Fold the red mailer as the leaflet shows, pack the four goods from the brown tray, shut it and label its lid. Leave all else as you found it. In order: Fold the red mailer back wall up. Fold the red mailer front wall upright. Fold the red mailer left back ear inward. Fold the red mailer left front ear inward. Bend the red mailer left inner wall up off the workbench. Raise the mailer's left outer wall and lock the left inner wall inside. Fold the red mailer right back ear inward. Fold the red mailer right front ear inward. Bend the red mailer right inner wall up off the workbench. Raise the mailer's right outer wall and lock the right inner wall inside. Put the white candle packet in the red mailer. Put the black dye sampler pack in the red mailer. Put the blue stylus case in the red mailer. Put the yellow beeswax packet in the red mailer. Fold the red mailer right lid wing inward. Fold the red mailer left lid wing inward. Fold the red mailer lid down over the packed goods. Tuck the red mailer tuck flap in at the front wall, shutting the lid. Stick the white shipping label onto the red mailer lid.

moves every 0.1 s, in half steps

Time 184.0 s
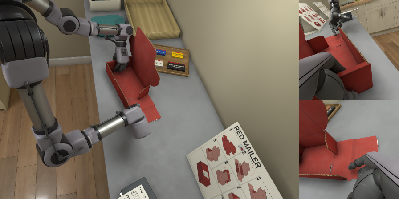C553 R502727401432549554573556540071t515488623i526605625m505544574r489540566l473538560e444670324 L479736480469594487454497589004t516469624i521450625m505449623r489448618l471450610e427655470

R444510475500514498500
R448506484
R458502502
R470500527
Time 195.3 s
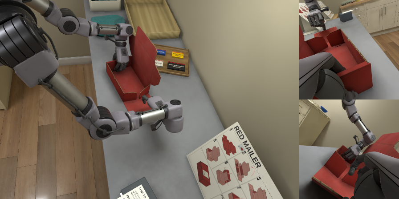C553 R527724410478588541458453578028t516517608i524577609m505544574r489540566l473538560e479665349 L479736481469594487453497588004t516469625i521450625m505449623r489449618l471450609e427655470

R475488534532500519500
R470490543527500516500
R466496549521500512500t499500501
R470496545515500509500t499498501
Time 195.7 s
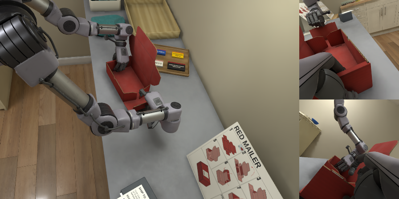C553 R521721419470578555463437568027t515518608i524577609m505544574r489540566l473538560e480664352 L479736481469594487453497588004t516468624i521450625m505449623r489449618l471450609e427655470

R477494540513500507500
R473500540510500505500t499499501
R474508542508500505500t500499501
R475514540508500505500
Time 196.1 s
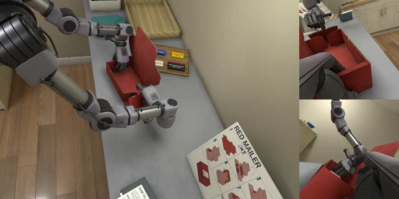C553 R516721428467572561466431563029t515516608i524577609m505544574r489540566l473538560e478665357 L479736481469594487453497588004t516468624i521450625m505449623r489449618l471450609e427655470

R483512530506500503500
R487506515504500502500
R498498496500500500500
R506490481496500498500
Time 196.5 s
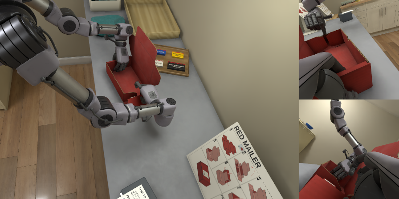C553 R515721430466571562466429562029t515516609i524577609m505544574r489540566l473538560e478665360 L479736481469594487453497588004t516468624i521450625m505449623r489449618l471450609e427655470

R512492473496500498500
R513496471496500498500
R513498471496500498500
R513498469496500498500
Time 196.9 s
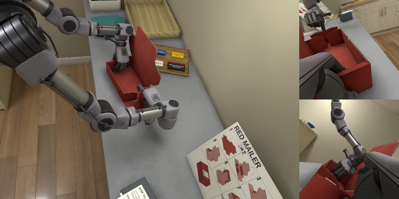C553 R519720424467573560465432565029t515516609i524577609m505544574r489540566l473538560e479665356 L479736481469594487453497588004t516468624i521450625m505449623r489449618l471450609e427655470

R515500467
R515504469t501500500
R515510471
R512514473
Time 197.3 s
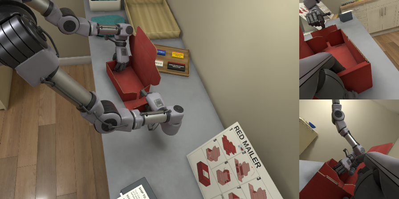C553 R522721417468574559465432565029t516516609i524577609m505544574r489540566l473538560e483662354 L479736481469594487453497588004t516468624i521450625m505449623r489449618l471450609e427655470

R505508465502500502500
R498500456504500504500
R486488449510500505500
R476480454515500507500t499500500
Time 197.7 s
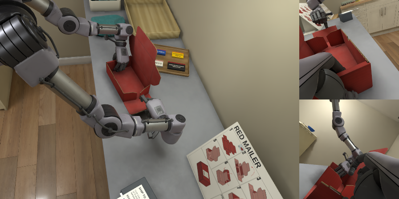C553 R521719408466569563467428561029t516516609i524577609m505544574r489540566l473538560e484661349 L479736481469594487453497588004t516468624i521450625m505449623r489449618l471450609e427655470

R481486472
R491496491
R498500498502500502500
hold
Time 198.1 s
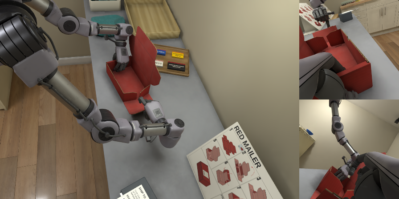C553 R520718405465567566468425558029t515516609i524577609m505544574r489540566l473538560e482662345 L479736481469594487453497588004t516468624i521450625m505449623r489449618l471450609e427655470

R498500500
hold
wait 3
R496502498
hold
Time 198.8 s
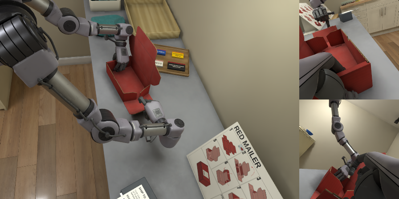C553 R520718405464567566468425558029t515516609i524577609m505544574r489540566l473538560e482662345 L479736481469594487453497588004t516468624i521450625m505449623r489449618l471450609e427655470

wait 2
Rt500499501i500501502m500500501
Rt500496507i500507510m500501510r500499505l500499501
Rt500487514i501517515m500510532r500501524l501497514
Rt500477513i502523512m500539547r499527549l499510538
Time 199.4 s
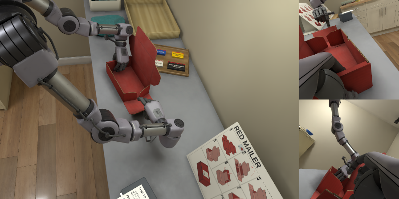C553 R520718405464567566468425558039t515511616i524586620m505544588r489538575l473536564e482662345 L479736481469594487453497588004t516468624i521450625m505449623r489449618l471450609e427655470

Rt500477507m500559538r496554549l492543546
Rm500551517r495562528l487564527
Ri500503499m500524503l490550506
Rm500509499r499515498l495524495
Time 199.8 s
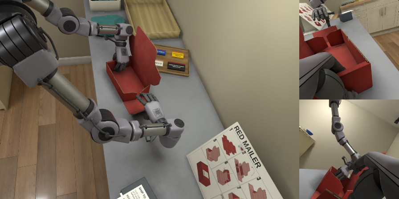C553 R520718405464567566468425558096t515488623i526603625m505603626r484602623l462596606e482662345 L479736481469594487453497588004t516468624i521450625m505449623r489449618l471450609e427655470

Rr499506499l499507497
Rl499504498
hold
hold
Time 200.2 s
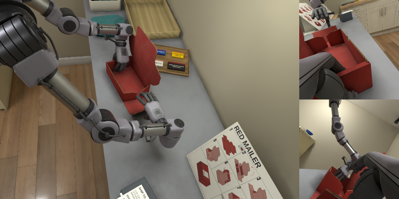C553 R520718405464567566468425558096t515488623i526603625m505606625r484606622l460602603e482662345 L479736481469594487453497588004t516468624i521450625m505449623r489449618l471450609e427655470

hold
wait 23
R484520499502500502500
R470536501504500504500
R467536511504500504500
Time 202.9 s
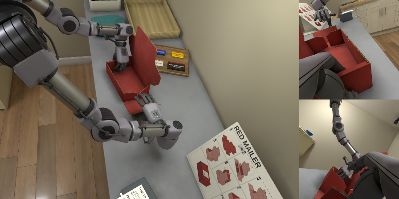C553 R517722406464565567469424557096t515488623i526603625m505606625r484606622l460602603e482662347 L479736481469594487453497588004t516468624i521450625m505449623r489449618l471450609e427655470

R475526518
R480518524
R482512528
R484508525
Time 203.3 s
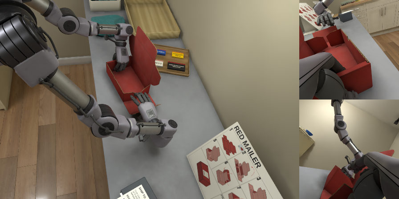C553 R513726411463564567469423556096t515488623i526603625m505606625r484606622l460602603e481664351 L479736481469594487453497588004t516468624i521450625m505449623r489449618l471450609e427655470

R486504521
R485500517
R487494517502500502500
R491482511506500503500
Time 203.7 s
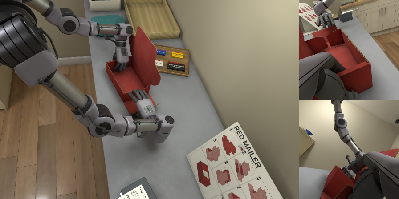C553 R510726415463564567469423556096t515488623i526603625m505606625r484606622l460602603e478666352 L479736481469594487453497588004t516468624i521450625m505449623r489449618l471450609e427655470

R493470507508500505500
R493468507508500505500
R493468509508500503500t501504501
R491468513508500503500t501505502
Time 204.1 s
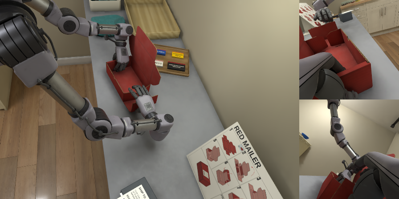C553 R509718417461559571472419552096t515484621i526603625m505606625r484606622l460602603e475667348 L479736481469594487453497588004t516469624i521450625m505449623r489449618l471450609e427655470

R489470515508500505500t501507502
R491482511t500508503
Rt500510503
Rt500511503
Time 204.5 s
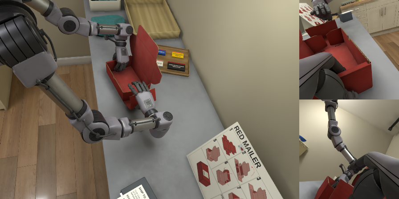C553 R508714419460556572473417550096t515483621i526603625m505606625r484606622l460602603e473667347 L479736481469594487453497588004t516469625i521450625m505449623r489449618l471450609e427655470

Rt500511503
Rt501511503
hold
Rt501510503
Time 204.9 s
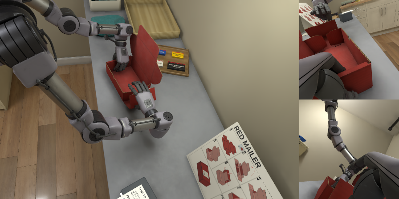C553 R508714419460556572473417550096t515486622i526603625m505606625r484606622l460602603e473667347 L479736481469594487453497588004t516469625i521450625m505449623r489449618l471450609e427655470

Rt501511503
hold
Rt500509502
Rt500508502
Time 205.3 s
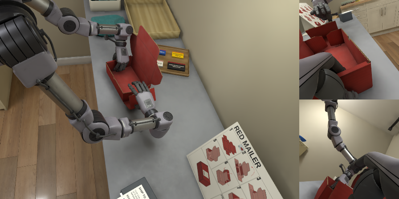C553 R508714419460556572473417550096t515489623i526603625m505606625r484606622l460602603e473667347 L479736481469594487453497588004t516469625i521450625m505449623r489449618l471450609e427655470

Rt500504500
Rt500501499
hold
Rt500502500i500502499
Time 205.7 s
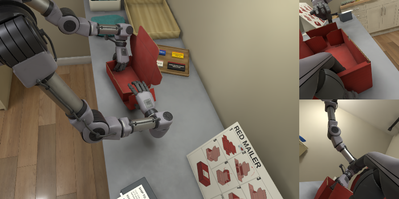C553 R508714419460556573473417549096t515491623i526603625m505606625r484606622l460602603e473667347 L479736481469594487453497588004t516469625i521450625m505449623r489449618l471450609e427655470

Rt501502501
hold
hold
hold
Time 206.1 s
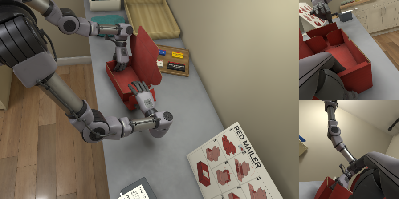C553 R508714419460556573473417549096t515490623i525601626m505606625r484606622l460602603e473667347 L479736481469594487453497588004t516469625i521450625m505449623r489449618l471450609e427655470

hold
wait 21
Rt500503501
hold
hold
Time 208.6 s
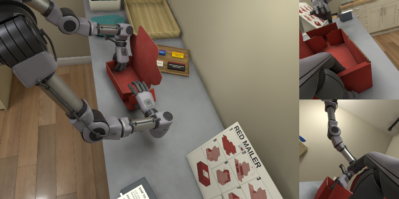C553 R508714419460556573473417549096t515490623i525601626m505606625r484606622l460602603e473667347 L479736481469594487453497588004t516469625i521450625m505449623r489449618l471450609e427655470

hold
hold
Rt500502500
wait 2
Rt500502501
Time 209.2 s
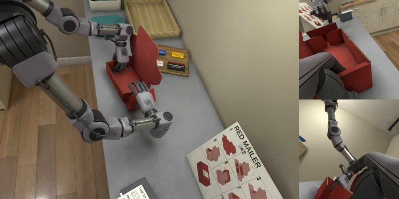C553 R508714419460556573473417549096t515490623i525601626m505606625r484606622l460602603e473667347 L479736481469594487453497588004t516469625i521450625m505449623r489449618l471450609e427655470

hold
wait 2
Rt501503500
hold
hold
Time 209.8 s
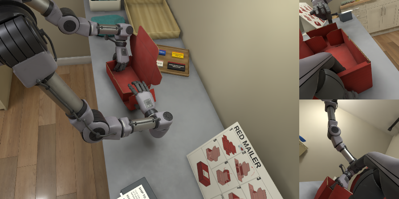C553 R508714419460556573473417549096t516490623i525601626m505606625r484606622l460602603e473667347 L479736481469594487453497588004t516469625i521450625m505449623r489449618l471450609e427655470

Rt500503501
hold
hold
R492494505
R491486509502500502500
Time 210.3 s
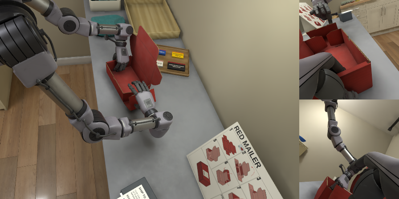C553 R508713419460556573473417549096t515490623i526601626m505606625r484606622l460602603e473668347 L479736481469594487453497588004t516469625i521450625m505449623r489449618l471450609e427655470

R489484511504500502500
R489484513504500502500
R489484515504500504500
R489486515
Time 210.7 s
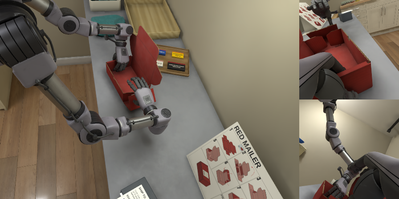C553 R506710422460554574474416547096t515491623i526602626m505606625r484606622l460602603e471669346 L479736481469594487453497588004t516469625i521450625m505449623r489449618l471450609e427655470

R491494509t500501500
hold
hold
hold
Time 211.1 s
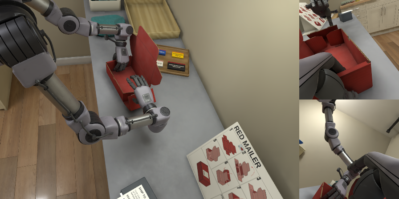C553 R506709423459553574475415547096t515491623i526602626m505606625r484606622l460602603e470669346 L479736481469594487453497588004t516469625i521450625m505449623r489449618l471450609e427655470

hold
hold
hold
Rt501501500
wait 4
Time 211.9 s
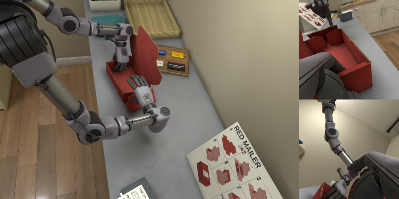C553 R506709423459553574475415547096t516491623i526602626m505606625r484606622l460602603e470669346 L479736481469594487453497588004t516469625i521450625m505449623r489449618l471450609e427655470

hold
Rt500501500
hold
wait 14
Rt499501501
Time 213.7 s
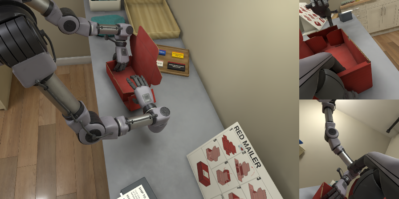C553 R506709423459553574475415547096t516491623i526602625m505606625r484606622l460602603e470669346 L479736481469594487453497588004t516469625i521450625m505449623r489449618l471450609e427655470

Rt499508503i500501500m500498500r500499500l500499501
R498502498496500498500t499512502i500497500m500494500r500495500l501497502
R502502498492500495500t500509501
R502504496489500493500t500504500i500496500m500494500r500496500l501497501
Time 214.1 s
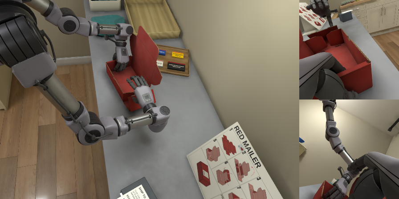C553 R506709423460556572473417550085t515500625i525599626m505601625r484602622l461599605e469669345 L479736481469594487453497588004t516469625i521450625m505449623r489449618l471450609e427655470

R502504496487500493500t500503500i500496500m500494501r500496500l501496502
R504506496487500493500t500504500i500496500m500494500r500496500l501495502
R503506494487500493500i500496500m500495500r500496500l501495502
R503508494487500493500t500504500i500496500m500495500r500496500l501497501
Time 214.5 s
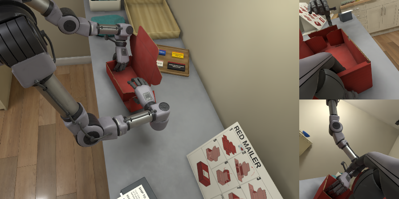C553 R507710422464565566469424557076t515503625i525594626m505594625r485597622l462592608e469669344 L479736481469594487453497588004t516469625i521450625m505449623r489449618l471450609e427655470

R503508494487500493500t500504500i500496500m500495500r500496500l501497501
R504508496487500493500t500504500i500496500m500495500r500496500l501496501
R503510494487500493500t499504500i500496500m500495500r500496500l502493501
R503510494487500493500t499503500i500496500m500495500r500496500l501493501
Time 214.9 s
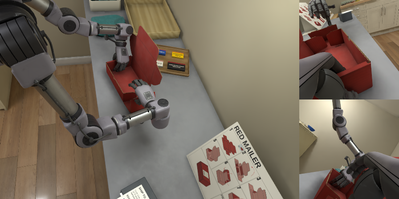C553 R509712421467573560465432564066t516507625i524589626m505588625r485592622l464587609e468669343 L479736481469594487453497588004t516469625i521450625m505449623r489449618l471450609e427655470

R505512493487500493500t499503500i500496500m500495500r500496500l501495500
R505514493485500493500t500503500i500496500m500495500r500496500l501496500
R505516493485500491500t500498500i500496500m500495500r500495500l501496500
R505516492487500491500i500496500m500495500r500495500l501496500
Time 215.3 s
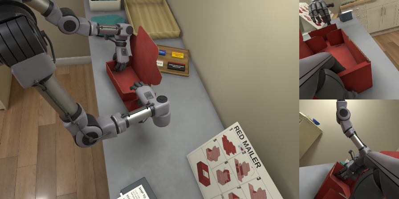C553 R511715419472581551461441571058t515510625i524584626m505582625r486587622l465580610e468670344 L479736481469594487453497588004t516469625i521450625m505449623r489449618l471450609e427655470

R507516491487500493500i500496500m500495500r500495500l501496500
R505514493487500493500i500495500m500495500r500495500l501496500
R505512493487500493500i500495500m500495500r500495500l501496500
R503512494487500493500i500495500m500495500r500495500l501496500
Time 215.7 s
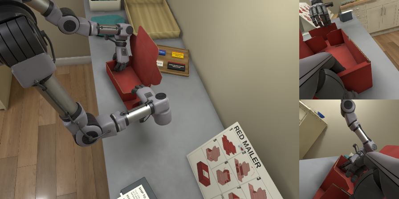C553 R513718417477587543458451576055t515507625i523579626m505576625r486581622l466575610e467670345 L479736481469594487453497588004t516469625i521450625m505449623r489449618l471450609e427655470

R503512494487500493500i500495500m500495500r500495500l501496500
R503512494485500493500i499494500m500495500r500495500l501496500
R505510493487500493500i499494500m500495500r500495500l501495500
R504510496487500493500i499494500m500495500r500495500l501495500
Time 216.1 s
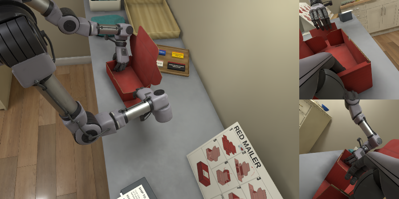C553 R515721415481592534456461581048t515507625i523572626m505569625r487575622l467570610e467670346 L479736481469594487453497588004t516469625i521450625m505449623r489449618l471450609e427655470

R504510496487500493500i499494500m500495500r500494500l501495500
R504510496489500493500i499494500m500495500r501494500l501495500
R503510494490500495500i499494500m500495500r501494500l501494500
R501510492490500495500i499494500m500495500r501494500l501494500
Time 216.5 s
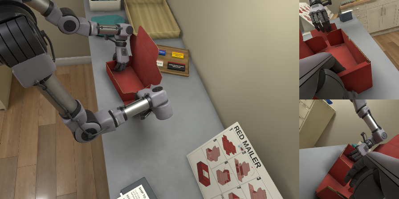C553 R516723414485595527454469583042t515507625i522565626m505564625r487568622l468564610e466671349 L479736481469594487453497588004t516469625i521450625m505449623r489449618l471450609e427655470

R501508492490500495500i499494500m500495500r501494500l501494500
R501508492492500495500i499493500m500495500r501494500l501494500
R503508492492500495500i499493500m500495500r501494500l501494500
R501508492492500497500i499493500m500495500r501494500l501495500
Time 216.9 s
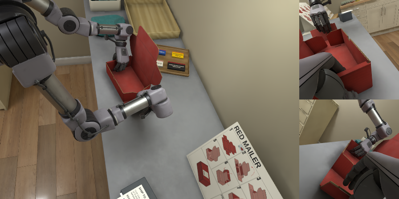C553 R517725412490598519453478586034t515507625i521556626m505557626r488560622l470555610e465671350 L479736481469594487453497588004t516469625i521450625m505449623r489449618l471450609e427655470

R501506492494500497500i499494499m500494500r501494500
R501504494496500496500t500508500m500499500r501493499
R500502496496500498500t501519498i499493497m500497498
R498502498t500509500i500499500m500498500
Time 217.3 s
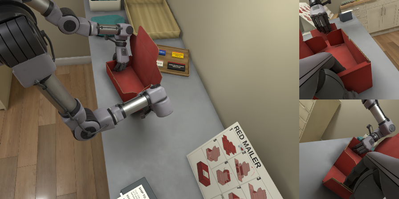C553 R518725411492598516453482586021t515515624i521549625m505553625r489552621l471552610e465672351 L479736481469594487453497588004t516469625i521450625m505449623r489449618l471450609e427655470

Rt500506500i500501501r500499500
Rt500504500
Rt500508500i500501500
Rt500510500
